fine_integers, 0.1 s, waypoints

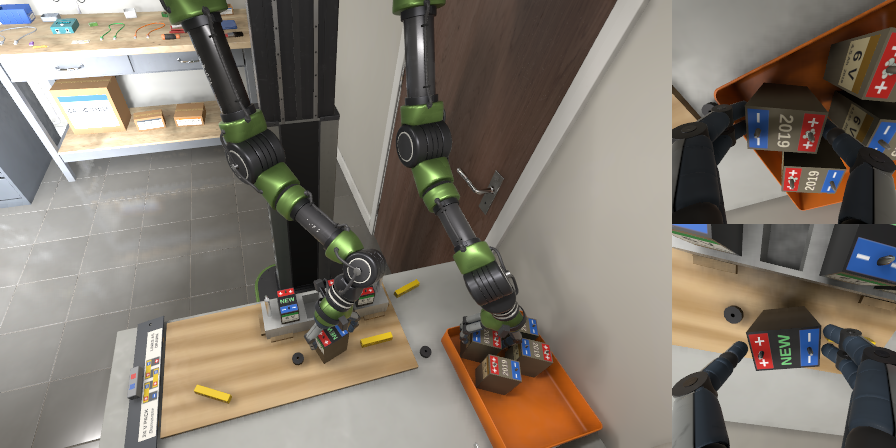R 495 -40 107, 0 -1 -100, -30 95 0, 83, tips 0 -50 146, 12 51 147, -12 50 147. L 596 328 89, 0 0 -100, 50 86 0, 72, tips 0 45 145, 12 -44 147, -12 -44 147. Base. Camera 852 -163 901, -65 21 -73, 27 96 4
49549,-4047,10717,4761,-31011,73,8283,0,-4975,14564,1152,5058,14708,-1152,4978,14700,59561,32805,8853,8183,30321,0,7182,0,4453,14476,1152,-4437,14660,-1151,-4441,14660,0,0,0

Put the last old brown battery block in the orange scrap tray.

49534,-3988,9558,4887,-31032,13,7485,0,-4467,14564,1152,4749,14708,-1151,4577,14700,59113,32676,11706,8180,30317,21,9307,0,5629,14474,1151,-5398,14656,-1151,-5402,14656,9,-27,1
